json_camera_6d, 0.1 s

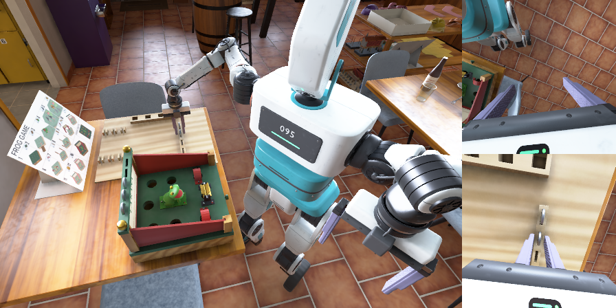R -266 -119 1338, -2 68 73, 97 -15 17, 27. L 252 216 520, -2 69 73, 71 52 -47, 128. Base. Camera 939, 2 -69 -73
{"right": {"position": [-0.266, -0.119, 1.338], "rotation": [-0.225, -0.714, 0.663, 0.974, -0.154, 0.165], "gripper": 0.027}, "left": {"position": [0.252, 0.216, 0.520], "rotation": [0.703, -0.506, 0.500, 0.711, 0.523, -0.470], "gripper": 0.128}, "base": [0.000, 0.000, 0.000]}

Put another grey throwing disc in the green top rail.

{"right": {"position": [-0.266, -0.116, 1.342], "rotation": [-0.225, -0.714, 0.663, 0.974, -0.153, 0.166], "gripper": 0.027}, "left": {"position": [0.252, 0.216, 0.520], "rotation": [0.703, -0.506, 0.500, 0.711, 0.523, -0.470], "gripper": 0.128}, "base": [0.000, 0.000, 0.000]}
